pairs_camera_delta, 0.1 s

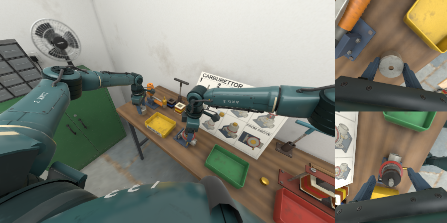R 105 97 537, 0 73 68, -18 67 -72, 80. L -167 -16 729, 1 73 68, -19 67 -72, 56. Base. Camera 526, 0 -73 -68

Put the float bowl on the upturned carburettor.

R: position x=+1 y=-26 z=-25 rotation rx=+0.1 ry=+0.2 rz=+0.2 | L: position x=+19 y=-18 z=-36 rotation rx=-0.1 ry=+0.0 rz=+0.0 grip=-4 | base forward=+0 left=+0 turn_left=+0.0
